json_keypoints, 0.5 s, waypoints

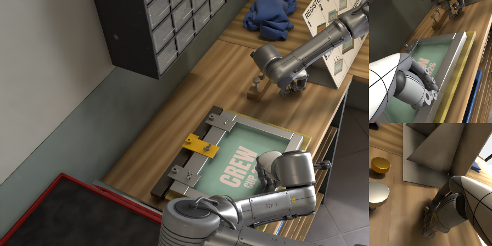R 527 -509 809, 0 0 -100, -59 -81 0, 1, tips 18 38 122, 19 62 123, 7 47 74, -11 43 66. L 436 -85 878, 1 -1 -100, -75 67 -1, 0, tips 18 -45 132, 24 -57 134, 6 -58 134, -11 -61 131. Base. Camera 222 631 1926, 38 -57 -73, -88 -45 -11
{"right": {"points": [526.6, -509.4, 929.4, 532.7, -501.1, 809.4, 520.5, -517.8, 809.4], "thumb": [17.6, 37.7, 121.9], "index": [19.1, 62.2, 123.2], "middle": [7.0, 46.9, 73.7], "ring": [-10.8, 43.4, 66.0]}, "left": {"points": [434.9, -83.9, 997.7, 428.2, -78.0, 877.6, 443.1, -91.3, 877.7], "thumb": [17.8, -45.4, 132.4], "index": [24.1, -56.6, 133.8], "middle": [5.9, -57.7, 134.1], "ring": [-11.3, -61.5, 131.3]}, "base": [0.0, 0.0, 0.000]}

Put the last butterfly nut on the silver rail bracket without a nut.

{"right": {"points": [527.1, -509.7, 953.0, 533.0, -501.5, 833.0, 521.4, -517.7, 833.0], "thumb": [17.4, 41.1, 120.9], "index": [19.8, 58.1, 121.4], "middle": [7.0, 46.9, 70.2], "ring": [-10.8, 44.4, 62.6]}, "left": {"points": [435.0, -82.7, 986.9, 428.1, -76.4, 866.9, 443.1, -89.6, 867.0], "thumb": [17.9, -51.2, 130.3], "index": [24.2, -54.9, 132.8], "middle": [5.9, -57.1, 133.9], "ring": [-11.3, -62.2, 131.3]}, "base": [0.0, 0.2, 0.000]}
